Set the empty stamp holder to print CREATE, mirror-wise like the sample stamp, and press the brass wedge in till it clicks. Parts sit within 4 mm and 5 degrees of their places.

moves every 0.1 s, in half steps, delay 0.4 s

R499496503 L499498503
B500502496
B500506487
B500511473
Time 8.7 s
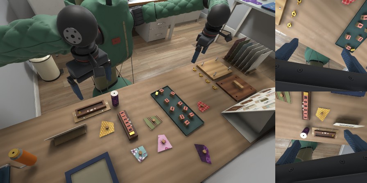C551 R468594328500600500433500426110e349578340 L590613405500600500433500426110e630574524

B501517460
B501522449
B501526440
R501496504 B502530431
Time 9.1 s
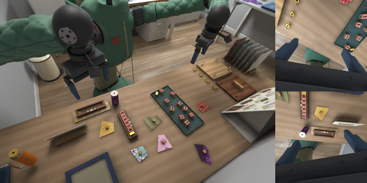C551 R463594329500600500430500429110e344577346 L587613401500600500430500429110e633575518

B502531427
L501498502 B502533422
B502533423
B502532426
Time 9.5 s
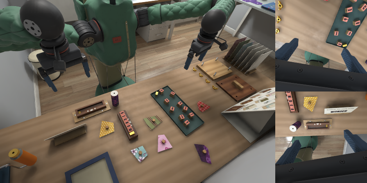C551 R440594336500600500419500442110e326577374 L576613386500600500419500442110e640575494

B502529431
B502526439
R501498502 B501521451
B500516461
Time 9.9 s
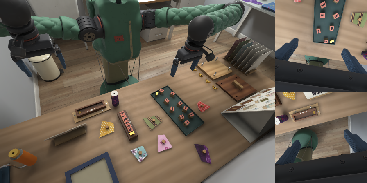C551 R413594351500600500408500462110e310577414 L556613370500600500408500462110e643575460

B500510475
B500505488
hold
hold
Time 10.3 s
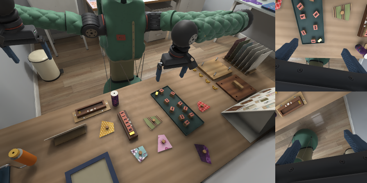C551 R397594365500600500403500476110e305578442 L541613362500600500403500476110e641574438

hold
hold
L513498517
L526498531
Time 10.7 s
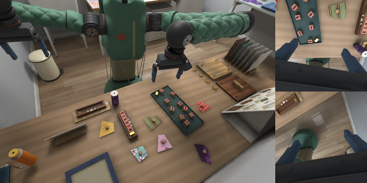C551 R395594367500600500402500478110e304578446 L539613361500600500402500478110e640574435

L544498550
L555498562
L548502555
L534504539
L515502518
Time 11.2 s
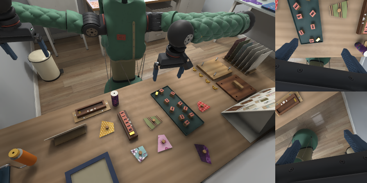C551 R395594367500600500402500478110e304577446 L542613365500600500402500478110e645576440

L505500507
R501498502 Le497496497
hold
hold
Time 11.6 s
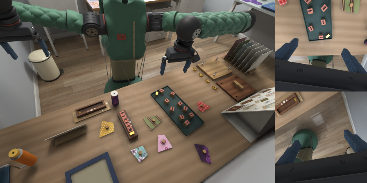C551 R395594367500600500402500478110e304578446 L551614375500600500402500478110e652578448

hold
hold
L501496502
L501494504
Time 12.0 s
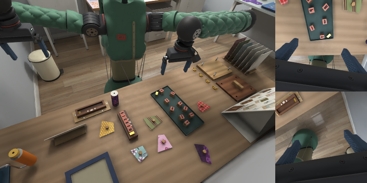C551 R395594367500600500402500478110e304578446 L551614375500600500402500478110e652577449

hold
hold
hold
L515504507500510500460
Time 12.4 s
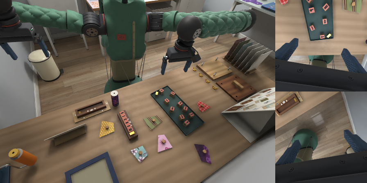C551 R395594367500600500402500478110e304578446 L551614375500600500402500478110e652577449

L529516510500524500460
L539546513500542500460
L538576516500558500460
L533596513500566500462e527562515
L522598509500568500500e517558506
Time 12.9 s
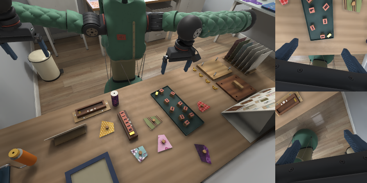C551 R395594367500600500402500478110e304578446 L553614375500600500401500483106e654579451

L513598506500568500500e513558501
L508598505500564500500e510556498
L506574504500548500500
L503546503500532500500
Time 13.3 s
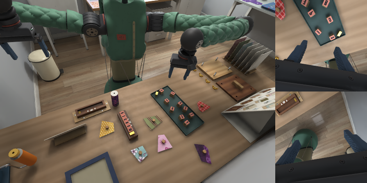C551 R395594367500600500402500478110e304578446 L560631378500600500403500526047e660591455

L501522504500516500500
hold
L501496502498500501500
hold
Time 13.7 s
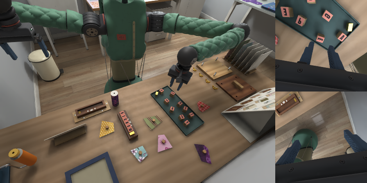C551 R395594367500600500402500478110e304578446 L562650378500600500422500562036e661600455

L503502501
L503524501501502502500
L504544499
L504548500500502500500
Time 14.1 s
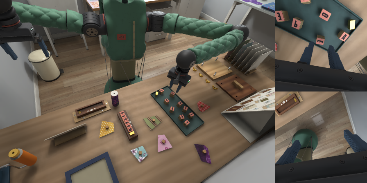C551 R395594367500600500402500478110e304578446 L562651378500600500425500566036e662601456

L503536501
L501518502
L499504503
hold
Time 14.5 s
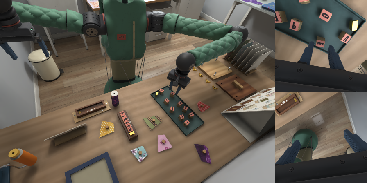C551 R395594367500600500402500478110e304578446 L562658378500600500425499566036e662605455

hold
L503498501500500500484
hold
hold
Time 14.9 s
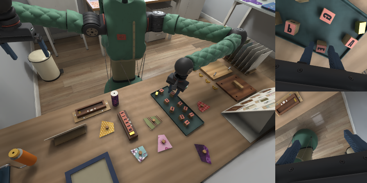C551 R395594367500600500402500478110e304578446 L562662378500600500426500567036e662606455

hold
L501494502e495496493
L501478502e496488495
L499458503500500500495e496482495
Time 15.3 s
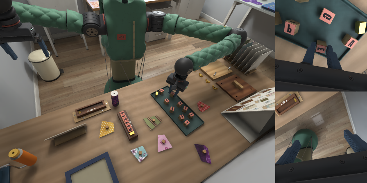C551 R395594367500600500402500478110e304578446 L562662378500600500426500567023e662606455

L489430500500502500500e488470485
L474410495500506500500
L450412491500508500500
L424426486500508500500
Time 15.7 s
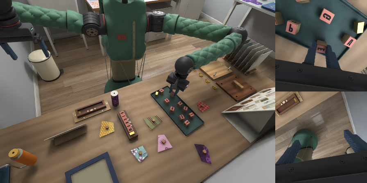C551 R395594367500600500402500478110e304578446 L562658378500600500426500567023e662604455

L408440481500510500500e437464419
L402454479500510500500e433466418
L396464479500510500500e429472418
L396470479499508503500e423478420
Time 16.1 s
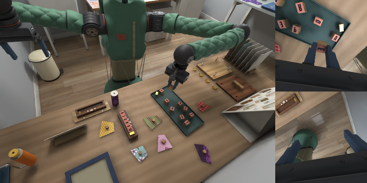C551 R395594367500600500402500478110e304578446 L551640376500600500429500571023e655595446

L393478478499508503500e417482420
L393486478501508502500
L392492479503510503500
L390494479507510506500
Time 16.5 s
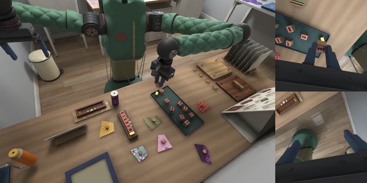C551 R395594367500600500402500478110e304578446 L530632370500600500434500575023e640588430

L390496479507510506500e408504432
L392498481507508506500e407500439
L392498481507508506500
L392500481507510506500
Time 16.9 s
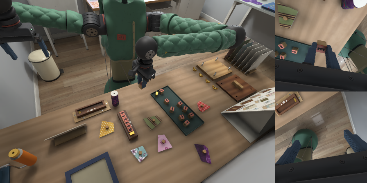C551 R395594367500600500402500478110e304577446 L506631365498600504440496580023e622586414

L392506481507510506500
L392516481507508506500e398524451
L401530482507508506500e405526459
L411540484504508505500
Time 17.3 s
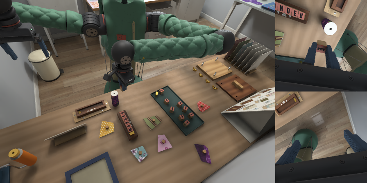C551 R395594367500600500402500478110e304577446 L483631360495599509445489583023e602587402

L441542490501506504500
L471536496501504502500
L494518500
hold
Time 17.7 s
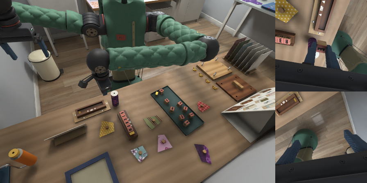C551 R395594367500600500402500478110e304577446 L461637355492599515451483586023e583591393

hold
hold
L501512502500504500500
L501526504
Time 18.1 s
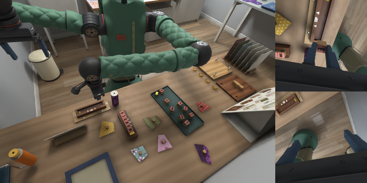C551 R395594367500600500402500478110e305577446 L457643355492598515453482586023e580595391

L501536504
L501536504e492520495
L501534504
L501526504
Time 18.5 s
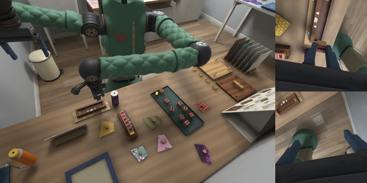C551 R395594367500600500402500478110e304577446 L457646355492598516455482587023e579597391

L501518504
L501508502
L501502502
hold
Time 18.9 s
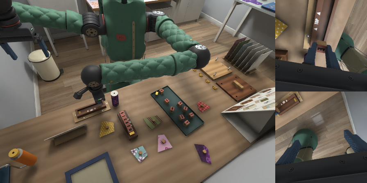C551 R395594367500600500402500478110e304577446 L457653355492598516454482587023e580600390

hold
hold
hold
hold
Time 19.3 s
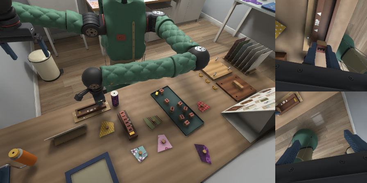C551 R395594367500600500402500478110e304577446 L457655355492598516454482587023e580601390

L503500503
L503504503
L503506503
L503506503
L503504501497502499500
L503500501493502498500
L503500503487500494500
L502502506484500491500
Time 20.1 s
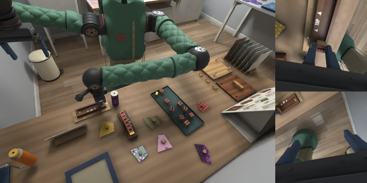C551 R395594367500600500402500478110e305577446 L457656355492598516454482587023e580602390

L500502506484500491500
L502504506485500493500
L504506505490500495500
L506506504495500498500
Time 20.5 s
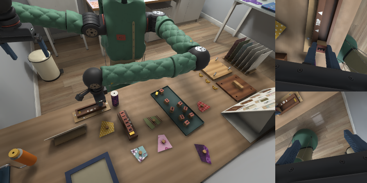C551 R395594367500600500402500478110e304577446 L457657355495599509454489588023e580599390

hold
L503500503
L501498504
hold
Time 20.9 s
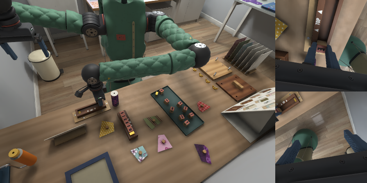C551 R395594367500600500402500478110e305577446 L457659356500600500454500589023e579597391

L501498504500500500513
hold
hold
hold
L501494502
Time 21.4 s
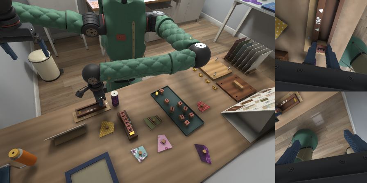C551 R395594367500600500402500478110e304577446 L458659356500600500454500589023e579597391

L501482502
L501462502e489484500
L501432502e491466504
L503406503e494458507
L530404500500488500500e516458513
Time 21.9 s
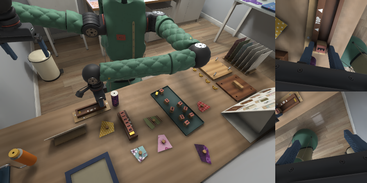C551 R395594367500600500402500478110e305577446 L458659356500600500454500589036e579596391

L562422494500474500500e542466521
L592448489500466500500e566480527
L607468490500462500500e578492531
L614484489500462500500e583500533
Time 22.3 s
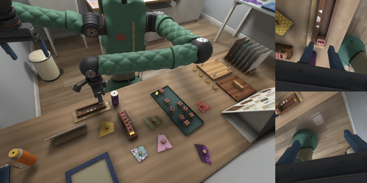C551 R395594367500600500402500478110e305577446 L458644356500600500454500589036e581587393

L612494490500464500500e579504534
L614498489500464500500e578508537
L612498490500464500500e575508540
L615496489500462500500e574508543
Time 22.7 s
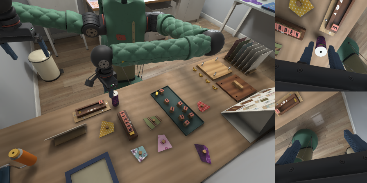C551 R395594367500600500402500478110e305577446 L478635354500600500433500574036e598583401

L615496489500462500500e570506544
L614498489500464500500e566508544
L612498490502464499500e559510542
L611496488502464499500e557510545
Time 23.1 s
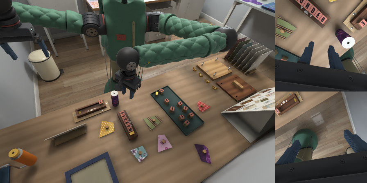C551 R395594367500600500402500478110e304577446 L501635351500600500416500554036e616583411

L613496488499464498500e553510544
L614500489499464498500e554512546
L615504489500462500500e552516547
L611510488500462500500e547518544
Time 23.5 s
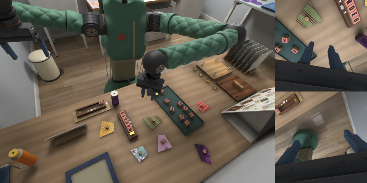C551 R395594367500600500402500478110e304578446 L526635349500600500404499529036e631584422

L613516488500462500500e541520540
L607526490500464500500e538520539
L607536490499464498500
L597548491499464498500
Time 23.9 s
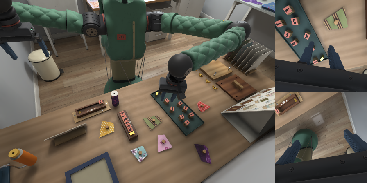C551 R395594367500600500402500478110e304578446 L549635346500600500400500502036e643586434

L585560494500466500500
L559558497500472500500
L532548499499480498500
L508524499497490499500e498508494
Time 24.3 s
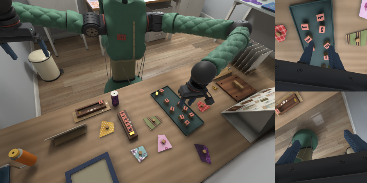C551 R395594367500600500402500478110e304578446 L572642343500600500403500475036e652591443

hold
hold
L501496504500500500500
L503498503
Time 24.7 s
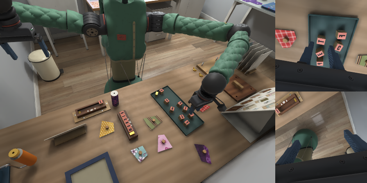C551 R395594367500600500402500478110e304578446 L583654342500600500410500457036e655596446

L503510501
L500524500500498500500
L500532500
L501532502
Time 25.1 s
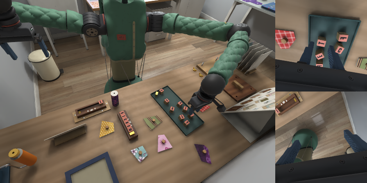C551 R395594367500600500402500478110e304578446 L583654342500600500410500457036e655595446

L501520502
L501508502
hold
hold
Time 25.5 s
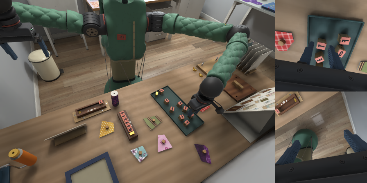C551 R395594367500600500402500478110e304578446 L583660342500600500410500456036e655598446

L501498504501500502484
hold
L501498502500500500500
hold
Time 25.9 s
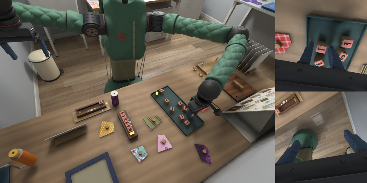C551 R395594367500600500402500478110e304578446 L582662342500600500410500456036e655599445

L501490502
L503474501500500500495
L497450503500504500500e490480491
L486422503500514500500e488470490
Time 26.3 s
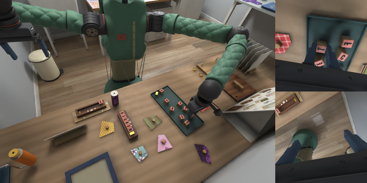C551 R395594367500600500402500478110e304578446 L582662342500600500410500456023e655599445

L468408506500522500500e480464482
L441414507500528500500e472466470
L420428509500532500500e464470460
L405442508500534500500e456476450
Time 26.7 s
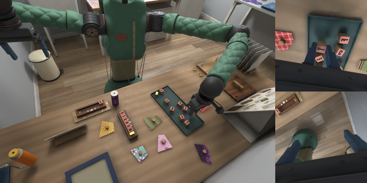C551 R395594367500600500402500478110e304578446 L581653342500600500408500460023e655595445

L401456509500534500500e452480447
L397466511500534500500e449486444
L393472512501534502500e445484444
L392480513501534502500
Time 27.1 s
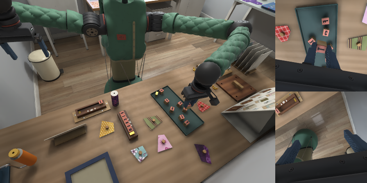C551 R395594367500600500402500478110e304578446 L565637343500600500402500481023e648587439

L391484511500534500500
L391490511500532500500
L391496511499532503500e433500442
L389498512500534506500e432502444
